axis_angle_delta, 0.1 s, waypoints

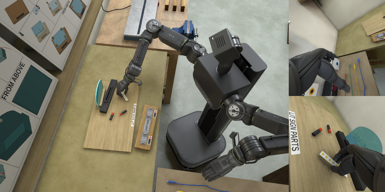R 539 -259 29, 0 0 -100, 99 14 0, 12, tips 13 28 104, 20 52 105, 5 52 105, -8 34 54, -18 33 49. L 363 411 315, 0 0 -100, -100 0 0, 81, tips 13 10 103, 18 -89 104, 3 -90 105, -11 -90 102, -24 -88 86. Camera 714 518 1267, -20 -49 -85, -92 39 -1

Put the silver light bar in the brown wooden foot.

right position: 0.0 0.0 1.0; rotation: 0.45 0.89 -0.03 0.5; gripper: 0.0; thumb: 0.1 1.2 -0.4; index: -0.1 -0.6 -0.2; middle: 0.0 -0.5 -0.2; ring: 0.0 0.0 -0.3; little: 0.0 0.0 -0.2
left position: 0.1 0.0 0.0; rotation: -0.19 -0.11 0.98 0.1
